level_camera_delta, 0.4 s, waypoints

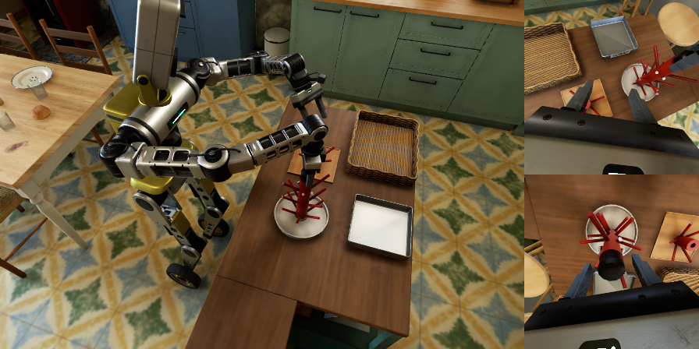R 137 842 663, 0 100 0, -3 0 100, 70. L 184 799 881, 41 78 -48, -75 0 -66, 64. Base. Camera 1119, -1 78 62, 100 2 0

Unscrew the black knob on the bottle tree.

R500502500500500500462 L500500500 B500500500
